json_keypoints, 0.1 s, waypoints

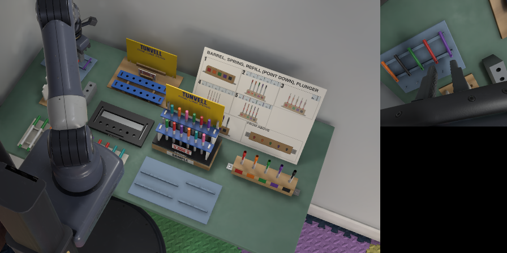R 501 273 81, 1 -1 -100, -22 -98 1, 24. Base. Camera -488 -543 1689, 48 17 -86, 41 -91 4
{"arm": {"points": [499.9, 274.3, 200.7, 505.7, 294.6, 80.5, 496.0, 251.3, 80.9]}, "base": [0.0, 0.0, 0.000]}

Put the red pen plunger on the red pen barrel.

{"arm": {"points": [503.1, 292.9, 186.1, 504.7, 315.0, 66.1, 502.5, 270.6, 66.2]}, "base": [0.7, 0.4, 0.000]}
